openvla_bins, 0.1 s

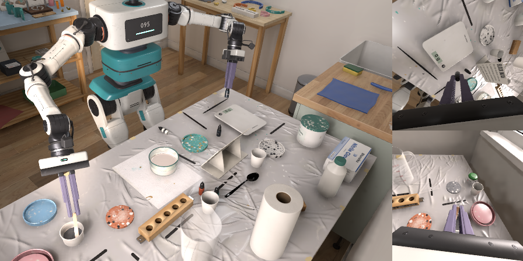R -353 235 921, 21 98 -6, -89 16 -42, 9. L 152 -211 1499, -14 97 20, 40 24 -89, 14. Base. Camera 903, 8 -80 -60

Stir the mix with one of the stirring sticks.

120 127 129 128 128 128 12 128 128 128 128 128 128 20 128 128 128
